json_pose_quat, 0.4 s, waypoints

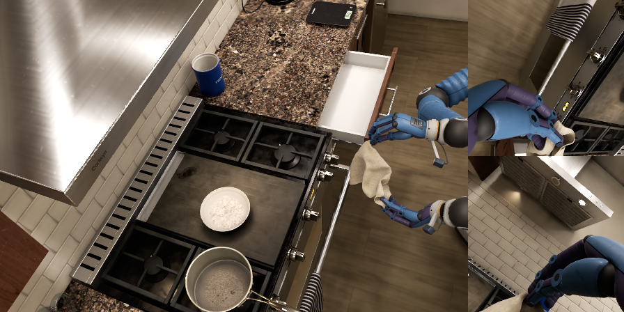R 882 -130 1202, 65 -44 -62, 45 -44 78, 0, tips 13 32 145, 21 40 142, 6 45 143, -10 39 136. L 935 28 1111, 48 -88 -5, -3 -7 100, 0, tips 14 -37 143, 24 -47 143, 7 -48 142, -10 -41 138. Camera 1418 565 2310, -9 -61 -79, -92 36 -17
{"right": {"position": [0.882, -0.130, 1.202], "rotation": [0.371, 0.819, 0.375, 0.226], "gripper": 0.000, "thumb": [0.013, 0.032, 0.145], "index": [0.021, 0.040, 0.142], "middle": [0.006, 0.045, 0.143], "ring": [-0.010, 0.039, 0.136]}, "left": {"position": [0.935, 0.028, 1.111], "rotation": [0.664, 0.706, 0.158, 0.191], "gripper": 0.000, "thumb": [0.014, -0.037, 0.143], "index": [0.024, -0.047, 0.143], "middle": [0.007, -0.048, 0.142], "ring": [-0.010, -0.041, 0.138]}}

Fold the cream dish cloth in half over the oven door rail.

{"right": {"position": [0.881, -0.132, 1.201], "rotation": [0.372, 0.819, 0.374, 0.226], "thumb": [0.017, 0.057, 0.141], "index": [0.018, 0.027, 0.134], "middle": [0.005, 0.034, 0.137]}, "left": {"position": [0.931, 0.032, 1.115], "rotation": [0.648, 0.723, 0.154, 0.183], "thumb": [0.016, -0.056, 0.141], "index": [0.021, -0.037, 0.138], "middle": [0.006, -0.041, 0.139], "ring": [-0.010, -0.042, 0.138]}}
